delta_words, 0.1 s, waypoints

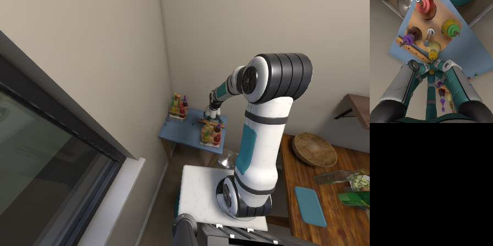R 181 729 521, 2 99 12, -87 -4 50, 9, tips 0 -12 146, 12 -5 145, 8 11 146, -8 10 146, -11 -4 145. Base. Camera 945, 0 83 55, 100 0 0

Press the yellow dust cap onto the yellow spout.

R right 2 down 1 near 1 tipaway 0 close 9t500513493i484509489m489484488r510485488l518505489 B500499500
